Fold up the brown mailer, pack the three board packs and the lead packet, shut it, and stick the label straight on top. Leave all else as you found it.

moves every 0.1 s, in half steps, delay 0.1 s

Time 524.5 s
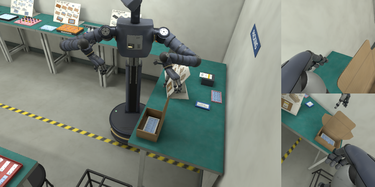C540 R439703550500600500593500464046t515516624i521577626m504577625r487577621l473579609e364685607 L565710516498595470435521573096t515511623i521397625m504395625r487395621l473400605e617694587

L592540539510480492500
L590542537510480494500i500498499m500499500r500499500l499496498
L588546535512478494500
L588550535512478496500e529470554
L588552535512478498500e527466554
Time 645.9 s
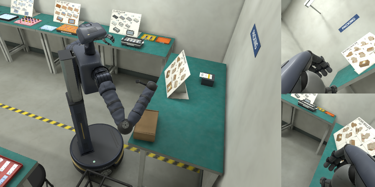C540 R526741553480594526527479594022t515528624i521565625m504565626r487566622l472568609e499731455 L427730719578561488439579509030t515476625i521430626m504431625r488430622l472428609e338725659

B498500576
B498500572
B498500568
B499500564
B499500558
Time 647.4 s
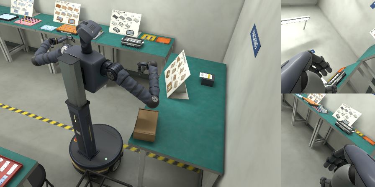C540 R510741607470594514478479595022t515528624i521565625m504565626r487566622l472568609e534731506 L343730705574561528443579478030t515476625i521430626m504431625r488430622l472428609e297725613

B530500517
R504504506 B541501524
R502502506 L502502506 B551501530
B558501533
B562502536
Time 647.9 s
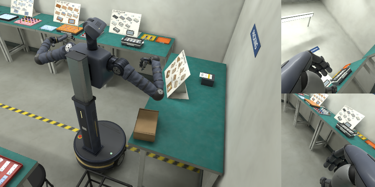C540 R516741634469594511470479593022t515528624i521565625m504565626r487566622l472568609e549731539 L341730717571561534445579474030t515476625i521430626m504431625r488430622l472428609e303725622

B564502539
L498502500 B564502538
B561502536
R500500500 B556502534
B548501528
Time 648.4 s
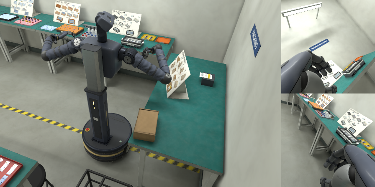C540 R519741679468594506457479588022t515528624i521565625m504565626r487566622l472568609e566731588 L334731736565562544449579466030t515476625i521430626m504431625r488430622l472428609e310725636

B539501523
L500498496 B528501517
R500498494 B517500510
L500496496
hold
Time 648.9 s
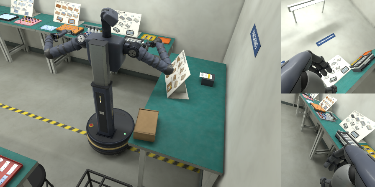C540 R519742700467594504451480585022t515528624i521565625m504565626r487566622l472568609e570731608 L330731745563562548451579462030t515476625i521430626m504431625r488430622l472428609e312725642

hold
hold
hold
hold
hold
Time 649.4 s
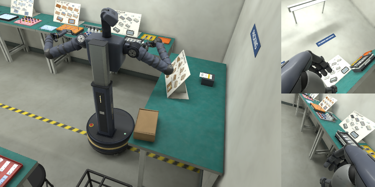C540 R519741699467594504451479585022t515528624i521565625m504565626r487566622l472568609e570731607 L331730745563561548451579463030t515476625i521430626m504431625r488430622l472428609e312725642

L500500498
hold
hold
B500500499
B501500496
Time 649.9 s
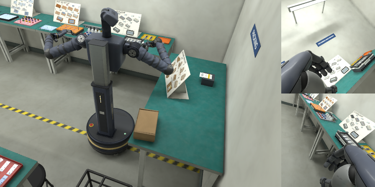C540 R519741699467594504451479585022t515528624i521565625m504565626r487566622l472568609e570731607 L330730745563561548451579463030t515476625i521430626m504431625r488430622l472428609e312725642

B502500490
B504500484
B506500479
L502500502 B507500473
R502500500 L502500502 B508500468
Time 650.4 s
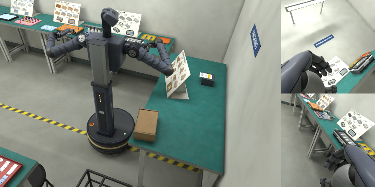C540 R523741697468594506456479587022t515528624i521565625m504565626r487566622l472568609e570731601 L338730752565561545449579465030t515476625i521430626m504431625r488430622l472428609e315725652

B509500462
B510500458
B512499453
L502500502 B513499448
B514499444
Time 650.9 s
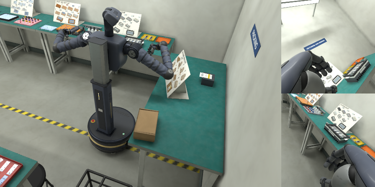C540 R537741687469594511470479593022t515528624i521565625m504565626r487566622l472568609e567731585 L363730772571561534445579474030t515476625i521430626m504431625r488430622l472428609e324725678

B515499440
R500500498 B517499436
B517499432
L502500500 B518499429
B519499426
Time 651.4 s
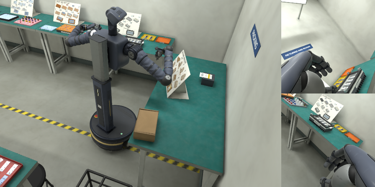C540 R554741670473594518494479598022t515528624i521565625m504565626r487566622l472568609e559731562 L405731794577561516440579488030t515476625i521430626m504431625r488430622l472428609e346725713

L502498498 B519499423
R502500498 B520498420
B520498418
B521498418
B521498418
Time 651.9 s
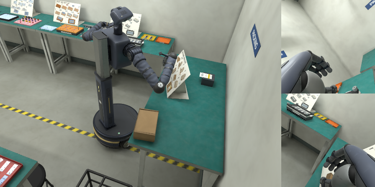C540 R569741642479594526523479595022t515528624i521565625m504565626r487566622l472568609e541731538 L464730805578561492439579506030t515476625i521430626m504431625r488430622l472428609e384725746

L500500500 B521498416
B521498415
B522498415
B522498416
B521498416
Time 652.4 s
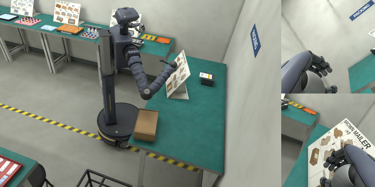C540 R575741610489594531552479583022t515528624i521565625m504565626r487566622l472568609e515731520 L528730798572561467444579525030t515476625i521430626m504431625r488430622l472428609e433725768

B520498417
B520498419
B520498421
B520498422
B519498425
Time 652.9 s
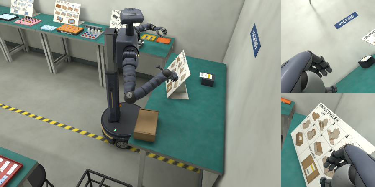C540 R571741578499594533575479563022t515528624i521565625m504565626r487566622l472568609e486731512 L584730772558561447455579542030t515476625i521430626m504431625r488430622l472428609e484725772

B518498428
B517498431
B516498435
B515498439
R500500502 B515498443
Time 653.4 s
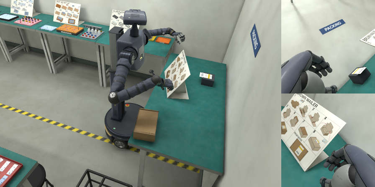C540 R559741554507594532589479540022t515528624i521565625m504565626r487566622l472568609e461731512 L623730737542561433467579552030t515476625i521430626m504431625r488430622l472428609e526725764

L498500502 B514499447
B512499452
R500500500 B510499455
B509499459
B509499465
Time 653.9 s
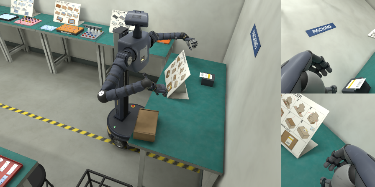C540 R548741539513594530595479523022t515528624i521565625m504565626r487566622l472568609e444731515 L645731706529561426478579557030t515476625i521430626m504431625r488430622l472428609e553725752

B507499470
L500500502 B506499476
B504499481
B503499487
R502500502 L498500502 B501499492
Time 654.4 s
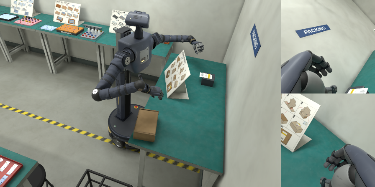C540 R541741532516594529597479514022t515528624i521565625m504565626r487566622l472568609e437731518 L653730690522561424483579559030t515476625i521430626m504431625r488430622l472428609e565725745

hold
hold
hold
L512524478496506494500 B500500500
L526550456492512490500
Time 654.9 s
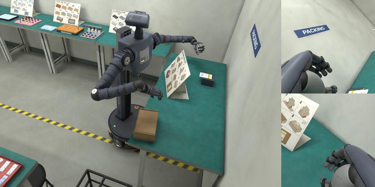C540 R541741532516594529597479513022t515528624i521565625m504565626r487566622l472568609e437731518 L654730689521561424484579559030t515476625i521430626m504431625r488430622l472428609e565725744

L534560452490514488500
L532562456488514490500
L522564460488514490500
L510564462488512490500
L494572464486510492500
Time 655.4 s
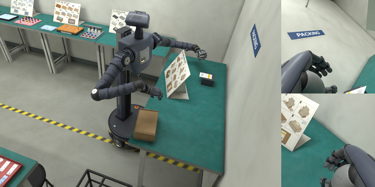C540 R541741532516594528597479513022t515528624i521565625m504565626r487566622l472568609e437731518 L661747676516550415500586551030t515476625i521430626m504431625r488430622l472428609e581734733

L480582472486508492500
L478586486486506492500
L484580496486504494500
L492550498490502498500
hold
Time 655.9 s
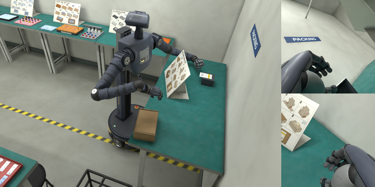C540 R541741532516594528597479513022t515528624i521565625m504565626r487566622l472568609e437731518 L657768671514537408509592539030t515476625i521430626m504431625r488430622l472428609e584746721

hold
hold
hold
hold
L508504476
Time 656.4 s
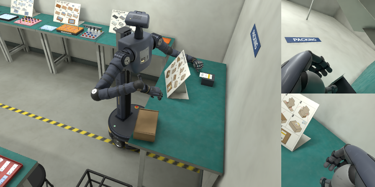C540 R541741531516594529597479513022t515528624i521565625m504565626r487566622l472568609e437731518 L657769671514537408509592538030t515476625i521430626m504431625r488430622l472428609e584746721

L515506450i500501500
L515504446
L512502454t500499500i500501500m500501500r500501500l500501500
L508502462
L506502470
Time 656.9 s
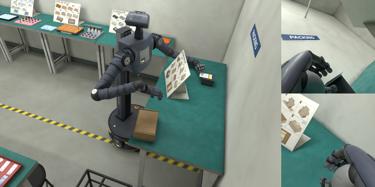C540 R541741531516594529597479513022t515528624i521565625m504565626r487566622l472568609e437731518 L660770659513537408509592538029t515475625i521431626m504431625r488431622l472429609e587748716

L504500484
L502500494
hold
Lt500497500i500503500m500503500r500503500l500503500
Lt500494499i500504499m500501500
Lt500498500i500502500m500502500
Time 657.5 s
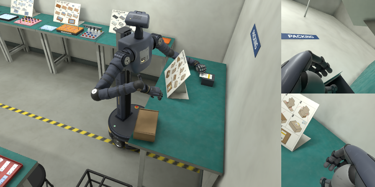C540 R541741532516594529597479513022t515528624i521565625m504565626r487566622l472568609e437731518 L661770656514537408509592538025t515473625i521433626m504433625r488433622l472431609e587749714

hold
Lt500498500i500503500m500504500r500503500l501503500
Lt500495499i500503500m500501500
Lt500498500m500502500
Lt500494498i500504499m500502499
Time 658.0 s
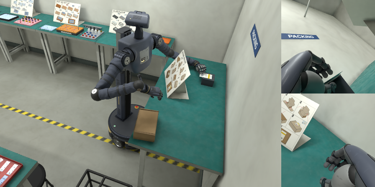C540 R541741531516594529597479513022t515528624i521565625m504565626r487566622l472568609e437731518 L661770656514537408509592538017t515468624i521437625m504436625r488437622l473435609e587749714

Lt500499500i500503500m500503500r500503500l500502500
Lt500498500i500502500m500501500l500503500
Lt501492498i500504499m500502499
Lt500501500i500501500m500501500
Lt500496499i500504499m500502500r500503500l500503500
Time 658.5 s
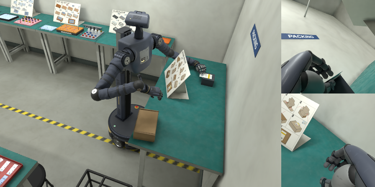C540 R541741531516594529597479513022t515528624i521565625m504565626r487566622l472568609e437731518 L661770656514537408509592538007t516462623i521442625m504439624r488440622l473438609e587749714

Lt499503502i500501501
Lt500500501i500501500m501500500
Lt501492497i500504498m500503499
Lt500498499i500501499m499500500
Lt500493498i500504499m500502500
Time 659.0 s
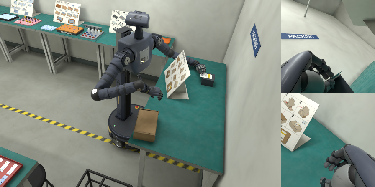C540 R541741531516594529597479513022t515528624i521565625m504565626r487566622l472568609e437731518 L661770656514537408509592538002t516461623i521445624m504442624r488442622l473440609e587749714

Lt501487496i499508498m500503499r500504500l500504500
Lt502484494i499509497
Li499510496m500503498r500504500l500504500
Lt502486494i500511496m500503499
hold
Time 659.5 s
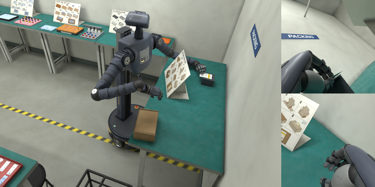C540 R541741532516594529597479513022t515528624i521565625m504565626r487566622l472568609e437731518 L661770656514537408509592538000t515458622i520445624m504445623r487446622l473445609e587749714

Li500511496m500501500r500503499
Lt502485494i499511496l500501500
Lm500501500
hold
Lt502484494i499512495r501502499l500501500
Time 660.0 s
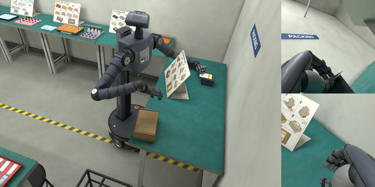C540 R541741532516594529597479513022t515528624i521565625m504565626r487566622l472568609e437731518 L661770656514537408509592538000t515458623i521446625m504445624r487448622l472446609e587749714

hold
hold
L494496502
L486492504
L476488508
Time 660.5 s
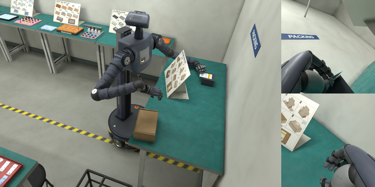C540 R541741531516594529597479513022t515528624i521565625m504565626r487566622l472568609e437731518 L660769656514537408509592538000t516456623i520446625m504445624r488448621l472447609e586749716

L472482512498500498500i500513495m500503499l500501500e470502524
L468478512e466502526
L470474512498500500500
L472462514
L476448518496502500500
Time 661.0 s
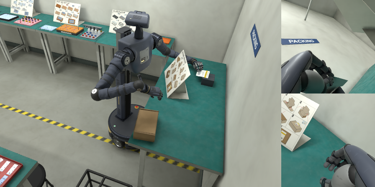C540 R541741531516594529597479513022t515528624i521565625m504565626r487566622l472568609e437731518 L652762660514536408509592537000t516456622i520446625m504445624r488449621l472448609e577748724

L476442520
L478446518
L486468510498500500500
L496488502
Lt501488495i500513494
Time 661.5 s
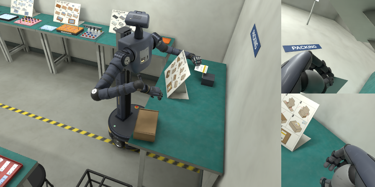C540 R541741532516594529597479513022t515528624i521565625m504565626r487566622l472568609e437731518 L647751663514534407510593535000t516456622i520446625m504445624r488449621l472448609e572744730

hold
L502496500
L516462502502500502500
L530426504504500504500
L532408504
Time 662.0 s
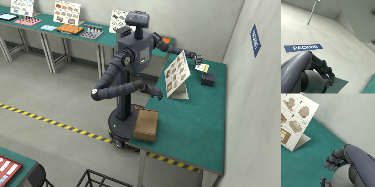C540 R541741532516594529597479513022t515528624i521565625m504565626r487566622l472568609e437731518 L651743663513535407508593537000t516456623i522447625m504445624r488449621l472448609e575740732

L526404502502500502500
L518402498502496502500
L510402494500490502500
L502404486498484500500
L498404478498478500500
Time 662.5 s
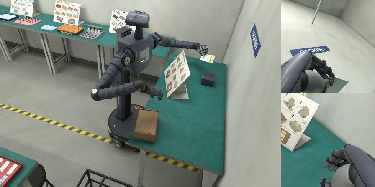C540 R541741532516594529597479513022t515528624i521565625m504565626r487566622l472568609e437731518 L656717662518537409504592538000t516456623i522447625m504445624r488449621l472448609e577730737

L498410472498474502500
L498414468500474504500
L500416464502478504500
L502420464504482504500
L502450476
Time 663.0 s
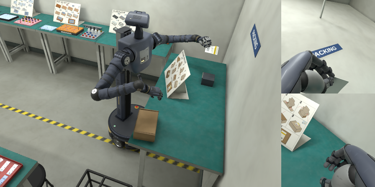C540 R541741532516594529597479513022t515528624i521565625m504565626r487566622l472568609e437731518 L656693654536539415493592539000t516456623i522447625m504445624r488449621l472448609e576722742

L502484490500496500500
L502500500
hold
Li498513494
hold
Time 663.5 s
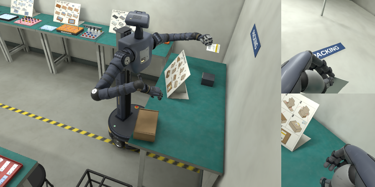C540 R541741532516594529597479513022t515528624i521565625m504565626r487566622l472568609e437731518 L657691652537539416492592539000t516456623i522447625m504445624r488449621l472448609e576721742

B499500502
B497500507
B494500514
B491500521
L498498504 B488500529
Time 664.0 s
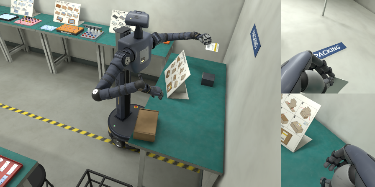C540 R543742535515594529596479517022t515528624i521565625m504565626r487566622l472568609e439731517 L654692660540539417491592539000t516456623i522447625m504445624r488449621l472448609e570721746

R500500502 L498498504 B485500536
B482499542
R500498502 L498500502 B479499548
Li497514493m501504498 B477499554
B475499559
